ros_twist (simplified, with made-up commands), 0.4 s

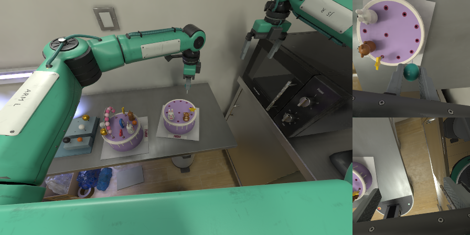R 653 -381 348, 0 1 -100, 0 -100 -1, 110. L 639 -99 220, 0 1 -100, 98 -18 0, 25. Base. Camera 131 -9 632, 61 -4 -79, -7 -100 0

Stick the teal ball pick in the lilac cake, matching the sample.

right_twist: {linear: {x: 0.000, y: 0.001, z: 0.000}, angular: {x: 0.00, y: 0.00, z: 0.00}}
right_gripper: {position: 0.110}
left_twist: {linear: {x: 0.000, y: -0.009, z: -0.108}, angular: {x: 0.00, y: 0.00, z: 0.00}}
left_gripper: {position: 0.022}
cmd_vel: {linear: {x: 0.000, y: 0.000}, angular: {z: 0.000}}
